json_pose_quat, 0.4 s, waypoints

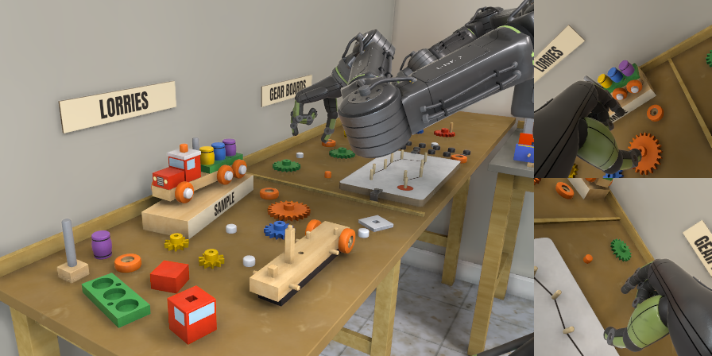R 438 -184 903, 9 -3 -100, 91 40 7, 35, tips 15 12 125, 15 81 125, 6 44 74, -10 41 66, -22 39 59. L 485 128 972, 12 1 -99, -99 -11 -12, 34, tips 14 -13 124, 14 -80 125, 6 -43 74, -10 -40 66, -21 -39 59. Base. Camera 65 1104 1244, 45 -83 -34, -88 -48 1
{"right": {"position": [0.438, -0.184, 0.903], "rotation": [0.049, 0.547, 0.836, 0.011], "gripper": 0.035, "thumb": [0.015, 0.012, 0.125], "index": [0.015, 0.081, 0.125], "middle": [0.006, 0.044, 0.074], "ring": [-0.010, 0.041, 0.066], "little": [-0.022, 0.039, 0.059]}, "left": {"position": [0.485, 0.128, 0.972], "rotation": [0.044, -0.744, 0.665, -0.043], "gripper": 0.034, "thumb": [0.014, -0.013, 0.124], "index": [0.014, -0.080, 0.125], "middle": [0.006, -0.043, 0.074], "ring": [-0.010, -0.040, 0.066], "little": [-0.021, -0.039, 0.059]}, "base": [0.000, 0.000, 0.000]}

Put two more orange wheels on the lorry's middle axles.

{"right": {"rotation": [0.047, 0.545, 0.837, 0.013], "thumb": [0.014, 0.012, 0.125], "little": [-0.021, 0.039, 0.058]}, "left": {"rotation": [0.040, -0.747, 0.662, -0.048], "thumb": [0.015, -0.013, 0.124]}, "base": [-0.006, 0.002, -0.092]}
